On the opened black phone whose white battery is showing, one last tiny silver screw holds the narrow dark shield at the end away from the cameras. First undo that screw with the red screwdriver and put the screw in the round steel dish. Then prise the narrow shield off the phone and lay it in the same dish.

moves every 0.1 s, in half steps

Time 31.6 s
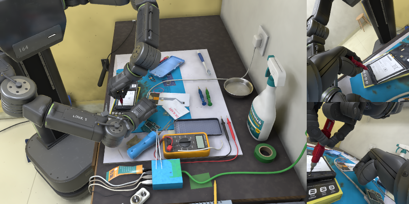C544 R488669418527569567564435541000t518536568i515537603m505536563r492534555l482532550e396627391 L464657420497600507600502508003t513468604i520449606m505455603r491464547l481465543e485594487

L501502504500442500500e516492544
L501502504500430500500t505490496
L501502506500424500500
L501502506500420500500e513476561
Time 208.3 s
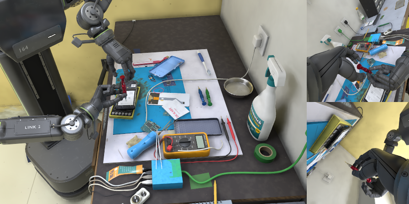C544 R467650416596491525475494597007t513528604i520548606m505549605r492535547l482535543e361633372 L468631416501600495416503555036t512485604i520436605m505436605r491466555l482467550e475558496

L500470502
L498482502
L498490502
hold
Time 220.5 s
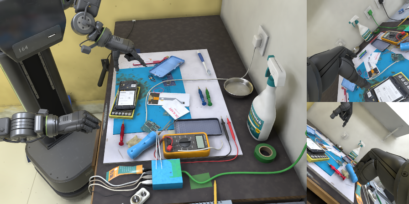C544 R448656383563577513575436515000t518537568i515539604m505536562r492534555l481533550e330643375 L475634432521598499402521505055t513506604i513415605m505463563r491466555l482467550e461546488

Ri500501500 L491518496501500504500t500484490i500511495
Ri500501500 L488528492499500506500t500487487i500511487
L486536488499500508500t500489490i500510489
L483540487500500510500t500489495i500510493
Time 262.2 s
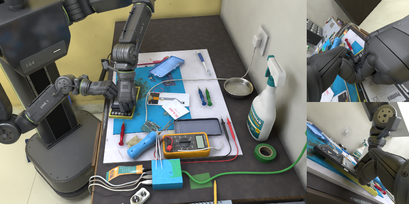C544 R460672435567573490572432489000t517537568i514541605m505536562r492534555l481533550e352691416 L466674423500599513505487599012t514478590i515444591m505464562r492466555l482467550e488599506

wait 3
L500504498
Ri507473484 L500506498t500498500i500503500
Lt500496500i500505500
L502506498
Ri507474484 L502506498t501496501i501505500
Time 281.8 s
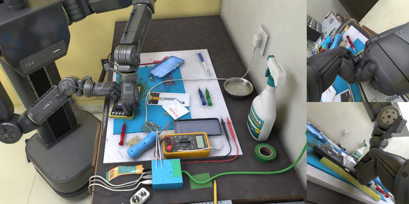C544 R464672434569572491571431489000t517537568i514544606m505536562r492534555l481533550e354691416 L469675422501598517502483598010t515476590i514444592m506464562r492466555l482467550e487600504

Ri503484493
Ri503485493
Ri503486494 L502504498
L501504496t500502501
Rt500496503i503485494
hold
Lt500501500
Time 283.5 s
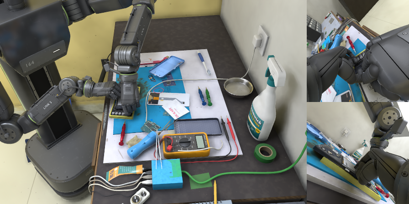C544 R464672434569572491571431490000t518537568i514544606m505536562r492534555l481533550e354691416 L469675421501598517502483598012t514478591i514444592m506464562r492466555l482467550e487600503

Ri503486494
hold
Lt500498500
hold
Ri503485494
Rt500496503
Lt500497499
L503504495
Lt500496499
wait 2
L502504500
L503504504t500495499
hold
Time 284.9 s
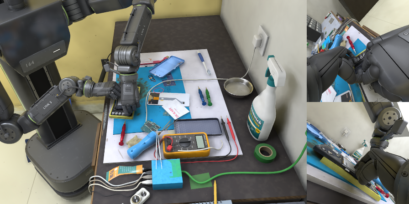C544 R464672434569572491571431490000t518537568i514544606m505536562r492534555l481533550e354691416 L469675421501598517501483598013t514479591i514444592m506464562r492466555l482467550e487600503

Lt500495499
L502504500t500496499
Lt500497499
hold
Rt499496502 Lt500498499
hold
L504506497
Lt501500500
hold
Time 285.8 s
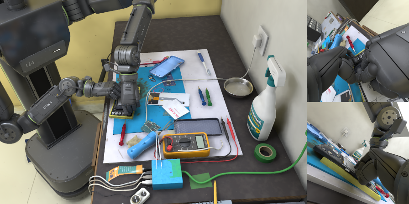C544 R464672434569572491571431490000t518537567i514544606m505536562r492534555l481533550e354691416 L469675421501598517502483598010t514476590i514444592m506464562r492466555l482467550e487600503

Rt500496503
L502506500t500500501
Li500499500
Lt500501501
hold
hold
L504508499
Lt501502502
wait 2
L502508498e499498496
L501508496t500502503e499498494
Le499500494
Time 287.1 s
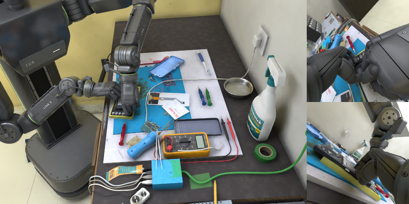C544 R464672434569572491571431490000t518537567i514544606m505536562r492534555l481533550e354690416 L469675421501598517502483598011t514477590i515444591m506464562r492466555l482467550e487600503

L503510495t500502503
L504510497
Ri503486494 Lt501501502
hold
hold
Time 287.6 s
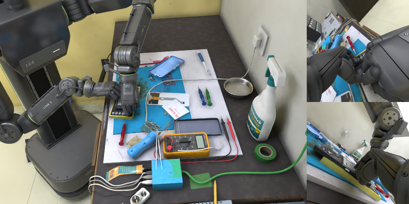C544 R464672434569572491571431490000t518537567i514544606m505536562r492534555l481533550e354691416 L469675421501598517501483598013t514479591i514443591m506464562r492466555l482467550e487600503

Ri503485494 L504510499494500501500
L504510499490500502500t501500502
L504510499488500502500t501499501
Rt500496504
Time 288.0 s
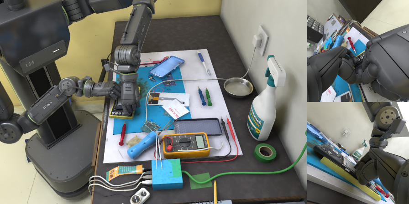C544 R464672434569572491571431490000t518537567i514544606m505536562r492534555l481533550e354691416 L469675420501599513502487599013t514479591i514443591m506464562r492466555l482467550e488600504

Lt501498501
hold
Lt501497501
Ri503486494
Lt501497500
L501510496498500500500t501496500
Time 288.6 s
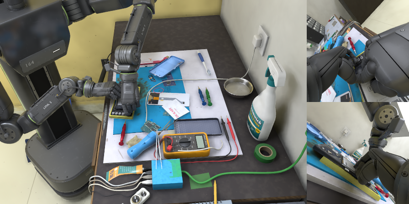C544 R464672434569572490571431489000t518537568i517545606m505536562r492534555l481533550e354690416 L469675420500599512502488599013t514479590i514443591m506464562r492466555l482467550e488600505

Ri500483493
Rt498496503i498486494 Lt501495500
Ri500483493 L503510495498500500500t501495499
Rt499495503i503486494 Lt501495499
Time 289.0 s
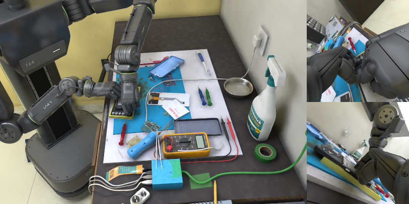C544 R464672434569572490571431490000t517537567i514545606m505536562r492534555l481533550e354691416 L469675420501599511501489599013t514479590i514443591m506464562r492466555l482467550e488601505

L503510495
hold
Ri499483493 Lt501494499
hold
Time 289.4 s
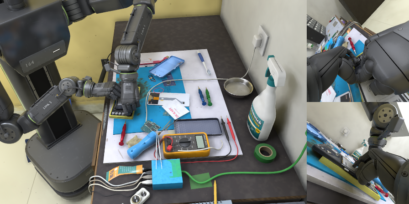C544 R464672434569572490571431489000t517537567i519545606m505536562r492534555l481533550e354691417 L469675420501599510501489599013t514479590i514443591m506464562r492466555l482467550e488601505

Ri498484493 L503510493
Ri502486494
hold
Rt501495504i503485494
Ri503484494
hold
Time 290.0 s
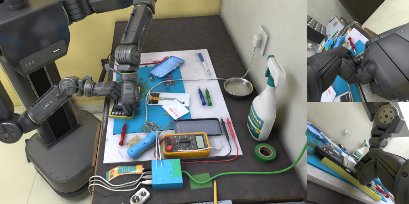C544 R464672434568572491572431490000t517537567i514545606m505536562r492534555l481533550e354690416 L469675420501599510501490599013t514479590i514443591m506464562r492466555l482467550e488601505

Rt501495504
Ri502485494 L503508493
Rt502495504i502486494 L503506493
L502504491
Ri503485494
Ri503484494
Lt500494499
Ri503485494
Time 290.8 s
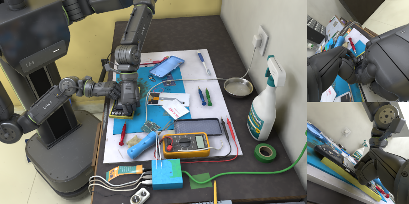C544 R464672434568572491572431490000t518537567i514545606m505536562r492534555l481533550e355690416 L469674420501599510501490599013t515479591i514443591m506464562r492466555l482467550e488601505

hold
hold
L501504496
Ri502482492
Ri500485494 L503502495t500493498
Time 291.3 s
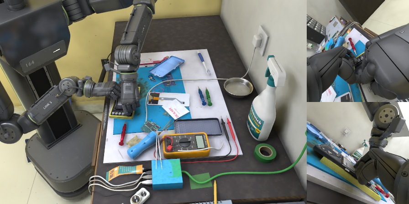C544 R464672434568572491572431490000t518537567i516545606m505536562r492534555l481533550e354690416 L469674420501599510501490599014t514480591i514443591m506464562r492466555l482467550e488601505

Ri503482492
hold
hold
hold
Rt500495504 L501500496
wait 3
L503498495
Rt499495505
hold
hold
L501498496
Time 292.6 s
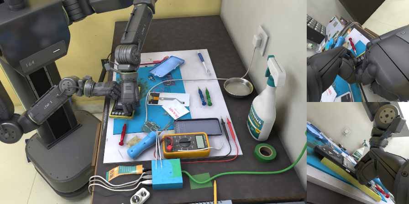C544 R464672434568572491572431490000t518537568i514545606m505536562r492534555l481533550e355690416 L469674420500599510501490599013t515479592i514443591m506464562r492466555l482467550e488600505

L501496496
hold
Lt500496498
Rt499495504 Lt500502501
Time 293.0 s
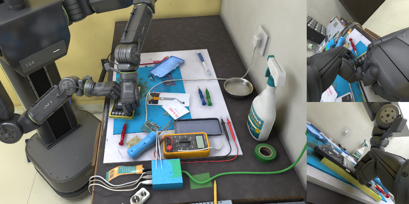C544 R464672434568572491572431490000t518537568i514545606m505536562r492534555l481533550e355690416 L469673420501599510501490599008t514474589i514443591m506464562r492466555l482467550e488600505

Lt500504501
L502502498
hold
L502502500
L501502506502500502500
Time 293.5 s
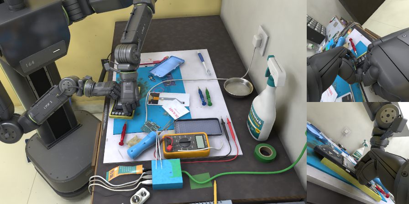C544 R464672434568572491572431490000t518537568i514545606m505536562r492534555l481533550e355690416 L469673420501599510502490599011t514477590i514443591m506464562r492466555l482467550e488600505

L502504510504500501500e498492502
L502508512506500501500
L502510510506500499500
L503512506
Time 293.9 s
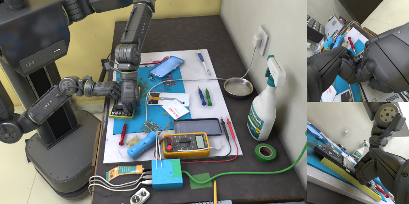C544 R464672434568572491572431490000t518537568i514545606m505536562r492534555l481533550e355690417 L469674422501599513502487599011t514477590i514443591m506464562r492466555l482467550e488599506

L502512500
L501510496
L501510494
L502510491t500500501
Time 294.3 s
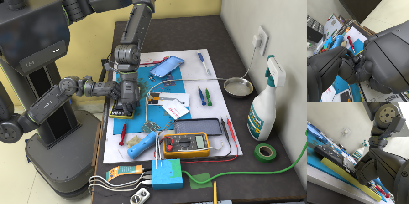C544 R464672434568572491572431490000t518537568i514545606m505536562r492534555l481533550e355690417 L469675422501599513501487599011t514477589i514443591m506464562r492466555l482467550e488599505

L502512491
hold
L501510496498500502500t500500502
Rt499495503
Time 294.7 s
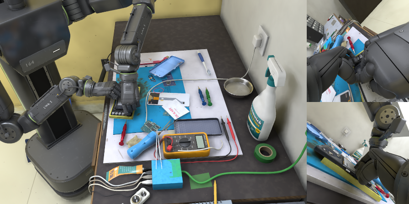C544 R464672434568572491572431490000t518537568i514545606m505536562r492534555l481533550e355690417 L469675421501599513501487599012t514477589i514443591m506464562r492466555l482467550e488600504

hold
hold
L503512493498500500500t501500503
L502512491496500501500
L502512491
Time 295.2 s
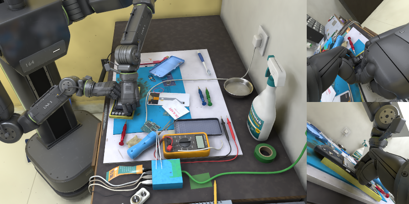C544 R464672434569572490571431490000t518537567i514545606m505536562r492534555l481533550e355690417 L469675421500599512501488599013t514478590i514443591m506464562r492466555l482467550e488600505

hold
L503514493498502500500
Lt502498502
hold
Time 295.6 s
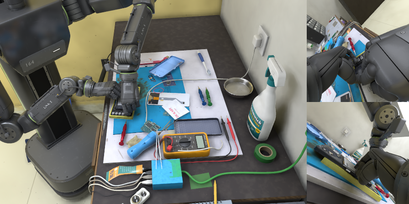C544 R464672434569572490571431490000t517537567i514545606m505536562r492534555l481533550e354690417 L469674420501599511502489599014t514480591i514443591m506464562r492466555l482467550e488600505

Rt500494504 Lt502497501
Lt502496501
L503514493496500501500t502495501
L502514491
Lt502494501
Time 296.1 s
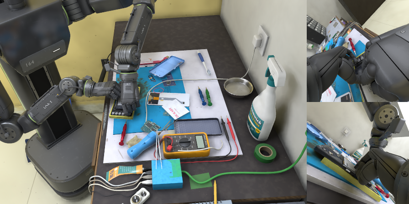C544 R464672434569572490571431490000t518537567i514545606m505536562r492534555l481533550e355690416 L469674420501600509502491600015t514481591i514443591m506464562r492466555l482467550e488600505

Lt502493500
Lt502492499
Lt502491499
Lt502490498
hold
L502514491496500501500
hold
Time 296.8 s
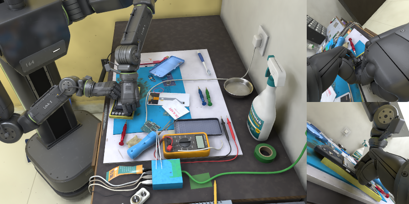C544 R464672434568572490572431490000t518537567i514545606m505536562r492534555l481533550e355690416 L469675420501600509502491600014t514480590i514443591m506464562r492466555l482467550e488600505

Lt501490498
hold
L502512489498500502500
L502512489
hold
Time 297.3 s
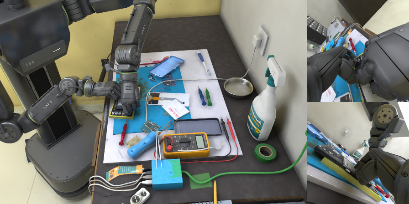C544 R464672434568572490572431490000t518537567i514545606m505536562r492534555l481533550e355690416 L469674420500600507502493600014t514480590i514443591m506464562r492466555l482467550e488601506

hold
L502510489
L502506487
hold
Lt501490498
Rt500494505 L502506489t501490498
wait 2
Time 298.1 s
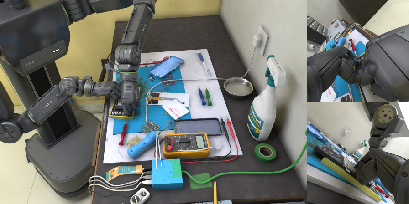C544 R464672434568572490572431490000t518537568i514545606m505536562r492534555l481533550e355690416 L469674420500600507502493600015t514481591i514443591m506464562r492466555l482467550e488601506

L502504489
L502502489
hold
Lt500489497
hold
Rt500495504
hold
hold
L502502489
L502500489
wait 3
L502498489
L502496489
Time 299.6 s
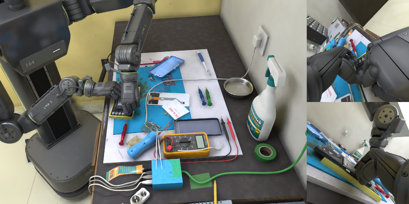C544 R464672434568572491572431490000t518537568i514545606m505536562r492534555l481533550e355690416 L469674419500600507502493600016t514482593i514443591m506464562r492466555l482467550e488601505

hold
hold
Lt499487495
hold
hold
L502496489
L502494489
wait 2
L502494489t499488496
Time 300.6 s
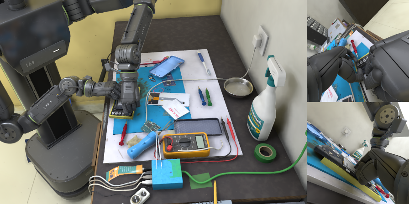C544 R464672434568572491572431490000t518537568i514544606m505536562r492534555l481533550e355690416 L469673418500600507502493600011t514476591i514443591m506464562r492466555l482467550e488600505

L501498496t501502500
L502498498t501506502
hold
Lt500504501
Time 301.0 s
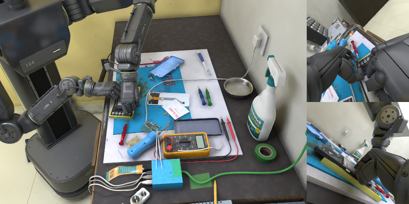C544 R464672434568572491572431490000t518537568i514545606m505536562r492534555l481533550e355690416 L469672417500600507502493600010t514476590i514443591m506464562r492466555l482467550e488600505

hold
Rt500495503
hold
L503502504
L504504511
L506506519
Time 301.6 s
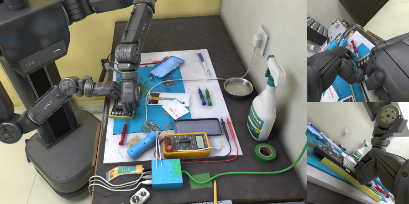C544 R464672434569572491572431490000t518537567i514544606m505536562r492534555l481533550e355690416 L469672418500600507502493600012t514478591i514443591m506464562r492466555l482467550e488600505

L504510522
L503512518500500500500
L502512512
Rt499495504 L501510508
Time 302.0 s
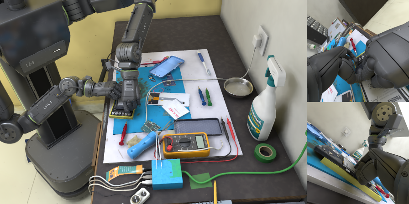C544 R464672434569572491572431490000t518537567i514544606m505536562r492534555l481533550e355690416 L470673421500600507502493600012t514478591i514443591m506464562r492466555l482467550e488601508

hold
hold
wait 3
L502502500
L503502504
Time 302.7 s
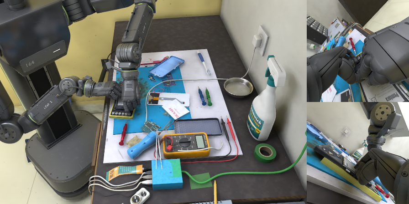C544 R464672434569572491571431490000t518537567i514545606m505536562r492534555l481533550e355690417 L470674422500600507502493600012t514478591i514443591m506464562r492466555l482467550e488601509

L501502508
L502502510
L502502510
Rt500495504
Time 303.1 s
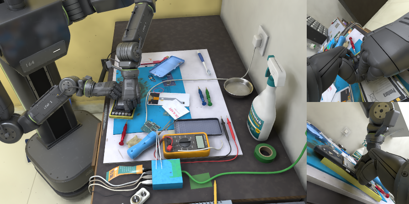C544 R464672434569572491571431490000t518537567i514545606m505536562r492534555l481533550e355690417 L470674424500600507502493600012t514478591i514442592m506464562r492466555l482467550e489601510

Li500501500
Li500503500
L502502500
Li500504499
hold
L501502496
L502502491i501505499
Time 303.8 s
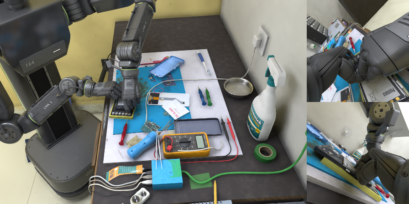C544 R464672434569572491572431490000t518537567i514545606m505536562r492534555l481533550e355690416 L470674424500600507502493600012t514478591i514442592m506464562r492466555l482467550e489601511

L502502489i501505498e498494488
L502500491
L501500496
L500500502i500501500
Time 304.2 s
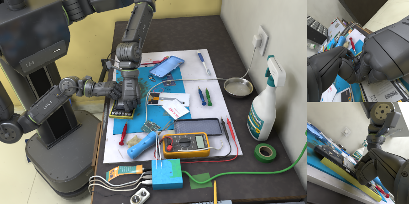C544 R464672434569572491572431490000t518537567i514545606m505536562r492534555l481533550e355690416 L470674423500600507502493600010t514478591i515446590m506464562r492466555l482467550e488600509

L501502506i499498501
L501502508
L503502508
Li500498501
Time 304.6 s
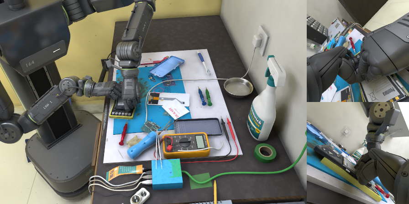C544 R464672434569572491572431490000t518537567i514545606m505536562r492534555l481533550e355690416 L470674424500600507502493600011t514478591i514444591m506464562r492466555l482467550e488600511

hold
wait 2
Rt499496505 L501502492
L501502486
L501502486i499499501
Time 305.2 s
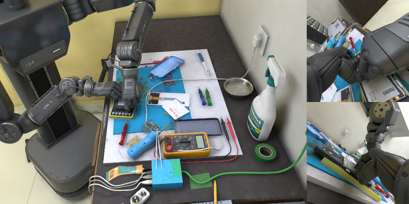C544 R464672434568572491572431490000t518537568i514545606m505536562r492534555l481533550e354690416 L470673424500600507502493600011t514478591i515444591m506464562r492466555l482467550e488600510

Ri504482492
L502502498
L501502504
L501502508i500501499
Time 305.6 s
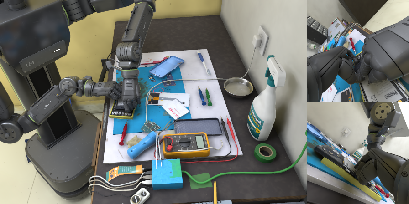C544 R464672434568572491572431490000t518538568i514545606m505536562r492534555l481533550e355690417 L470674423500600507502493600012t514478591i514443592m506464562r492466555l482467550e488600510

Rt499495504 L502502510
hold
hold
hold
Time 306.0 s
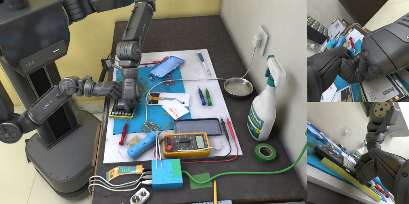C544 R464672434568572491572431490000t518537568i514545606m505536562r492534555l481533550e355690417 L470673424500600507502493600013t514478591i514441592m506464562r492466555l482467550e488600511

hold
L502502491i500504499
L501502486
Rt499494504 Li501504499
L502500491i500501500
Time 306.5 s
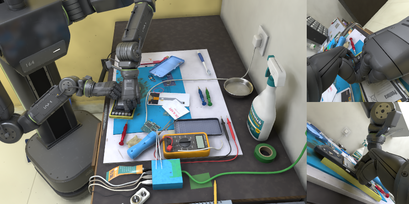C544 R464672434568572491572431490000t518537568i514545606m505536562r492534555l481533550e355690417 L470673423500600507502493600011t514478591i515445591m506464562r492466555l482467550e488600510

L502500500i500499500
Rt499494503 L503500506
L501502508
L501502508
